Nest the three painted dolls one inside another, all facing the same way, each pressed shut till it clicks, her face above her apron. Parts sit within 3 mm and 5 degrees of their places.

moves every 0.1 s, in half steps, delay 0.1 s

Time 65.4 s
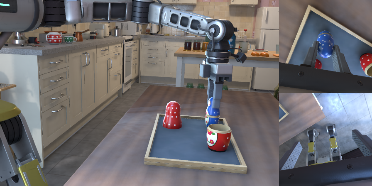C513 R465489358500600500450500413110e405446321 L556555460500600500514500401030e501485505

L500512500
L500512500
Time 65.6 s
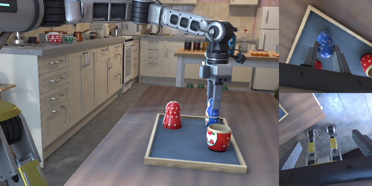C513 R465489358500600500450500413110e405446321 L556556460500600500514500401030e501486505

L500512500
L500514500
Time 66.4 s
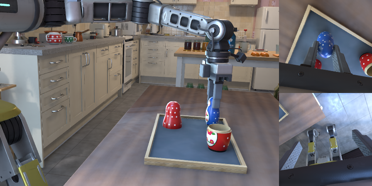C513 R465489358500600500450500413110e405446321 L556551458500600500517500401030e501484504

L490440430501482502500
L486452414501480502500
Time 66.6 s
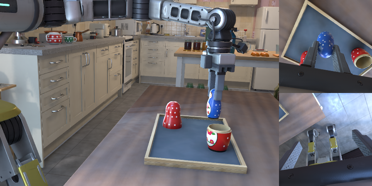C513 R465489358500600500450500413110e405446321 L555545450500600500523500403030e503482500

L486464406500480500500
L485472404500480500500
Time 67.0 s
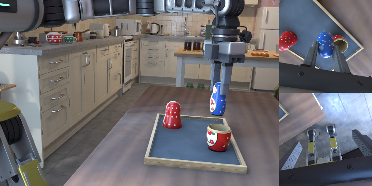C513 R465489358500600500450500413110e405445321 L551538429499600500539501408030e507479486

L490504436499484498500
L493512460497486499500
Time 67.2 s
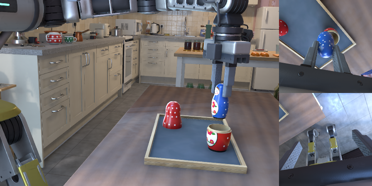C513 R465489358500600500450500413110e405446321 L550538422500600501544501410030e507478480

L498510482
L500504494500498500500
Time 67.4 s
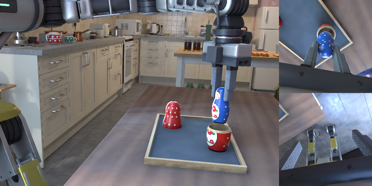C513 R465489358500600500450500413110e405446321 L550540419500600500548500412030e508479478

hold
hold
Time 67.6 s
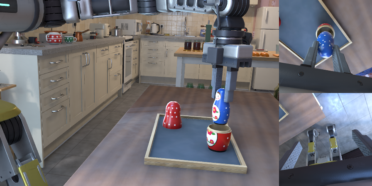C513 R465489358500600500450500413110e405446321 L550540419500600500548500412030e508479478

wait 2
L500514500
L501530502
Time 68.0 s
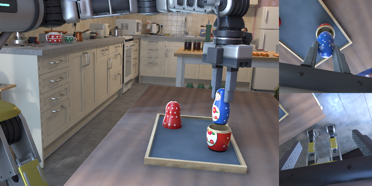C513 R465489358500600500450500413110e405446321 L550540419500600500548500412030e508479478

L501546502
L500552500
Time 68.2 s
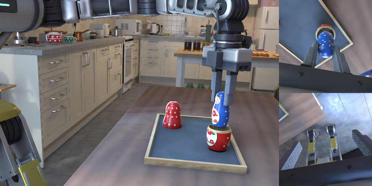C513 R465489358500600500450500413110e405446321 L550544419500600500548500412030e508481478

L500546500
L500536500
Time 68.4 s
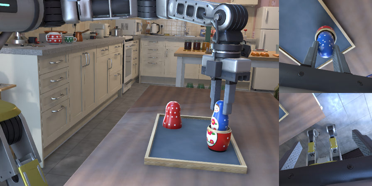C513 R465489358500600500450500413110e405446321 L550550419500600500548500412030e508484477

L500528500
L500520500
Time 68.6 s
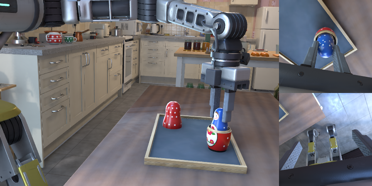C513 R465489358500600500450500413110e405446321 L550554420500600500548500412030e508485477

L500510500
hold
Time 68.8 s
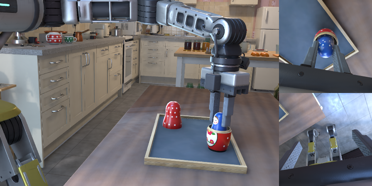C513 R465489358500600500450500413110e405446321 L550555420500600500548500412030e508486477

hold
L500500500500500500537
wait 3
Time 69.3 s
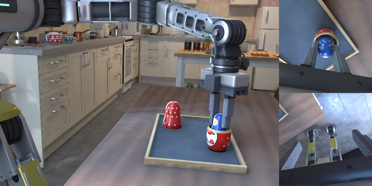C513 R465489358500600500450500413110e405446321 L550555420500600500548500412030e508486477

hold
hold
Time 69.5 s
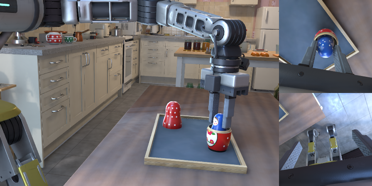C513 R465489358500600500450500413110e405446321 L550555420500600500548500412065e508486477

hold
hold
L500488500
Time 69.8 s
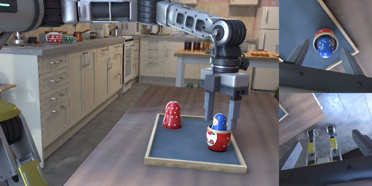C513 R465489358500600500450500413110e405446321 L550555420500600500548500412067e508486477

L500466500
L496440506
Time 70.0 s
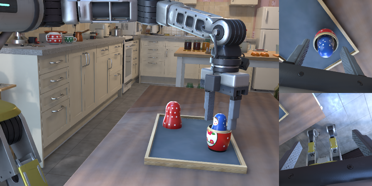C513 R465489358500600500450500413110e405446321 L550553420500600500548500412067e508484477

L489418518
L475428544
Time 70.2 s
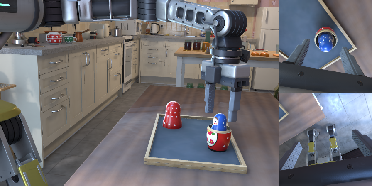C513 R465489358500600500450500413110e405446321 L549546421500600500548500412067e508481480

L455464576e481478590
L443498597e470490609
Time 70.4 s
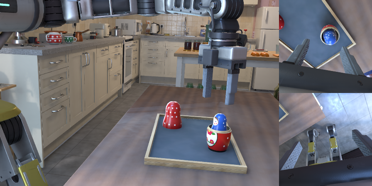C513 R465489358500600500450500413110e405446321 L547540424501600500548500412067e507479484

L439516602
L441528602
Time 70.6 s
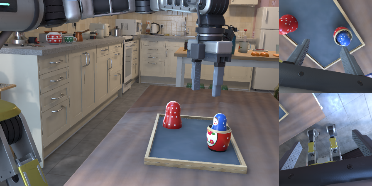C513 R465489358500600500450500413110e405446321 L539539438501600500548499412067e501478503

L441536597
L451538581
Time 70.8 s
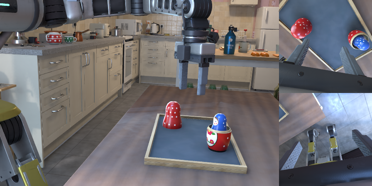C513 R465489358500600500450500413110e405446321 L534541446501600500547499412067e499479509

L466534557
L479524532
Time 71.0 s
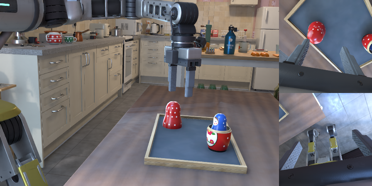C513 R465489358500600500450500413110e405446321 L528546457501600500548499412067e491483520

L492512513
hold
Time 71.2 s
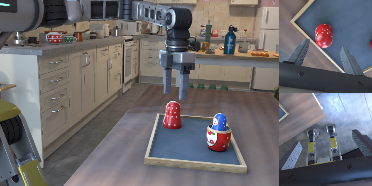C513 R465489358500600500450500413110e405446321 L526549459500600500548500412067e490484521

L500500500
hold
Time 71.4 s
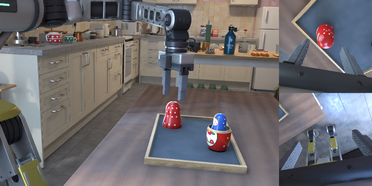C513 R465489358500600500450500413110e405446321 L526549459500600500548500412067e490484521

L500508500
L500520500
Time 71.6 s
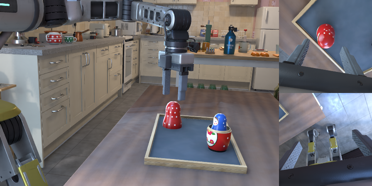C513 R465489358500600500450500413110e405446321 L526549459500600500548500412067e490484521

L500536500
L500550500
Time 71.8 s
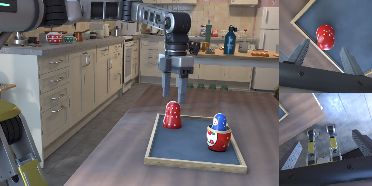C513 R465489358500600500450500413110e405446321 L526552459500600500548500412067e490485521

L500552500
L500542500
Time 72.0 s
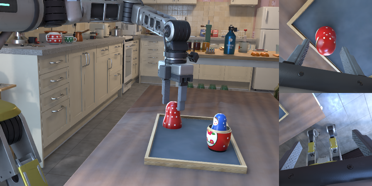C513 R465489358500600500450500413110e405446321 L526558459500600500547500412067e491486520

L500526500
hold
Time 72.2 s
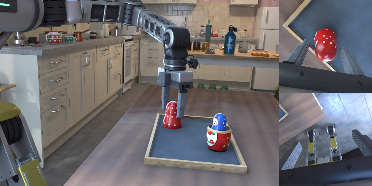C513 R465489358500600500450500413110e405446321 L526562459500600500547500412067e492487520

L500502500
hold
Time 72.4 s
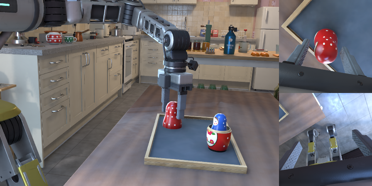C513 R465489358500600500450500413110e405446321 L526563459500600500548500412067e492487520

L500500500
L500500500501500502460
L500500500501500502460
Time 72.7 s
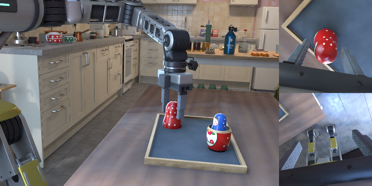C513 R465489358500600500450500413110e405446321 L526563459500600500548500412053e492487519

L500500500500500500460
L500500500499500498490
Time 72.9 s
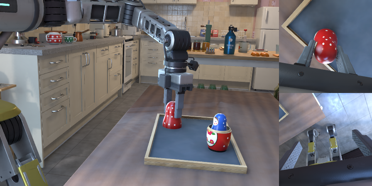C513 R465489358500600500450500413110e405446321 L526562459500600500548501412043e492487519

L501490497500496500490
L503474495500488500490
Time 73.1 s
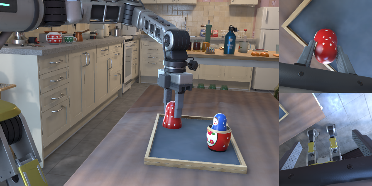C513 R465489358500600500450500413110e405446321 L526562459500600500549500413043e492487520

L511458482500474500500e507480489
L522448463500458500500
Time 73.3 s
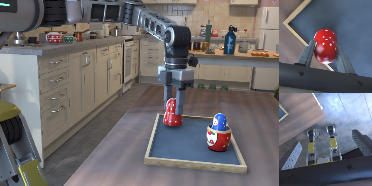C513 R465489358500600500450500413110e405446321 L527557458500600500557500417043e493485519

L533442447500446500500
L538442437500442500500
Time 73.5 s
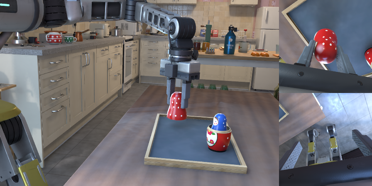C513 R465489358500600500450500413110e405446321 L531551452500600500572500431043e496483514

L542444429500440500500
L543448427500440500500
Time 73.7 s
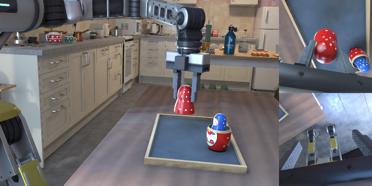C513 R465489358500600500450500413110e405446321 L535545444499600500586501449043e500480506

L543452427500440500500
L545456424499438498500
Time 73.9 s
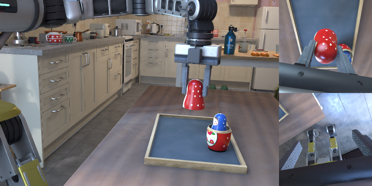C513 R465489358500600500450500413110e405446321 L540539436499600500595501470043e503478498

L543466427499436498500
L542480429500436500500
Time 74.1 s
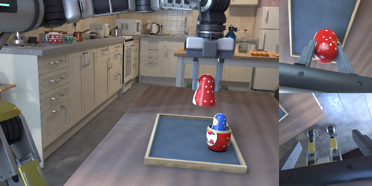C513 R465489358500600500450500413110e405446321 L545535428500600500600500494043e506476488

L532498445500444500500
L520514466501458497500
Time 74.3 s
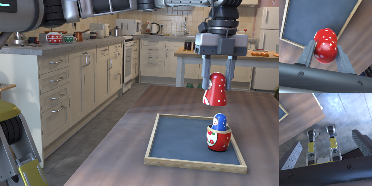C513 R465489358500600500450500413110e405446321 L549534421499600500599501516043e507476480

L510518486499474498500e502498480
L505510496e500496494
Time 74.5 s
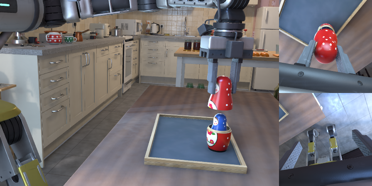C513 R465489358500600500450500413110e405446321 L550537419499600500596500527043e507476477

L502500499500498500500
hold
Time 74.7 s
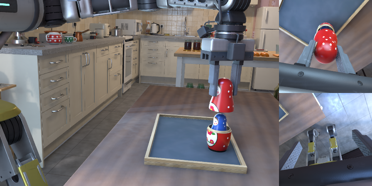C513 R465489358500600500450500413110e405446321 L550537419499600500596500528043e507476477

hold
L500512500499500498500
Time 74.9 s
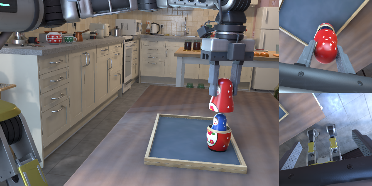C513 R465489358500600500450500413110e405446321 L550537419499600500596501528043e507476477

L500526500
L500538500
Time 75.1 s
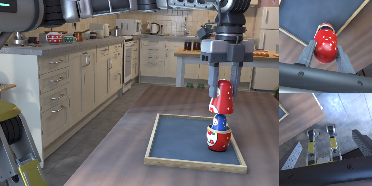C513 R465489358500600500450500413110e405446321 L550540419500600500596500528043e508477477

L500542500
L500538500
